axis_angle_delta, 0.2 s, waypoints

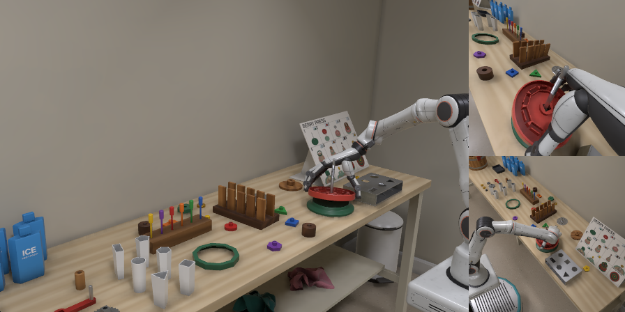R 640 -16 64, -16 28 -95, 81 58 4, 136, tips 22 -32 166, 30 166 166, 6 165 169, -18 159 168, -40 156 140. Base. Camera -436 1401 734, 73 -62 -29, -64 -77 2

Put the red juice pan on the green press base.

position: 0.0 -0.1 -1.2; thumb: -0.3 1.5 0.5; index: -0.2 -1.6 0.6; middle: 0.1 -1.3 0.3; ring: 0.2 -0.8 0.2; little: 0.0 0.1 0.0
base: 0.0 0.0 0.0
